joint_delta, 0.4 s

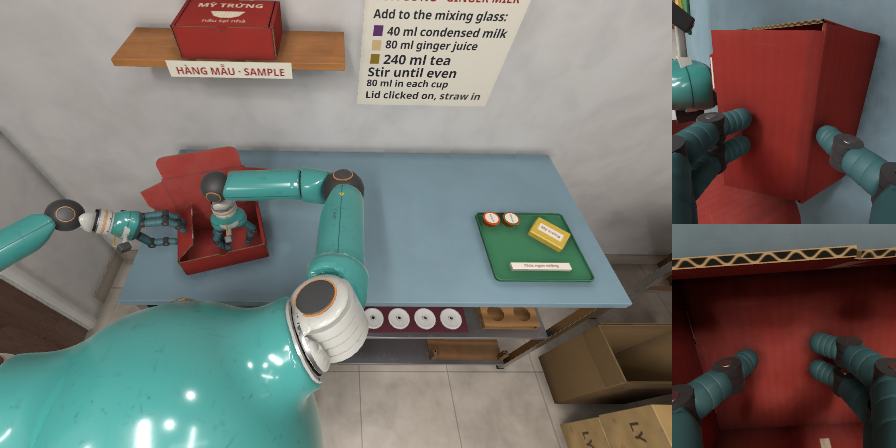R joints 89 42 -72 100 78 -86 -16, 464 -60 20, 1 0 -100, -3 100 0, 38, tips 0 -29 146, 12 27 147, -12 27 147. L joints 66 67 -53 106 118 -47 -54, 471 84 96, 2 -80 -60, -3 60 -80, 50, tips 0 34 146, 12 -32 146, -12 -34 146. Torso joints 438. Base. Camera -121 -193 833, 57 -16 -80, -24 -97 2

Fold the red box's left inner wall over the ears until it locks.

R492499495494492510495502t500501500i500506502m500499500 L654475387515357431696499t500500500i500500500m500501500 T498 B500500500
